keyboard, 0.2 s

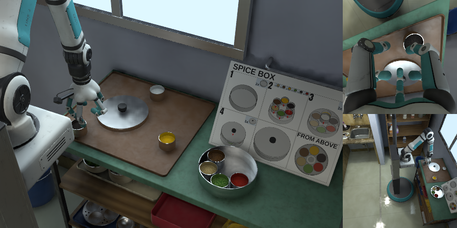R -286 1001 1164, 1 100 0, 19 0 98, 57, tips 0 -47 146, 33 -10 146, 16 22 108, -20 28 146, -26 -8 108. Base. Camera 1101, 0 65 76, 100 0 0

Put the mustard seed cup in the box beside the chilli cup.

> a35 f9 w16 q2 x1
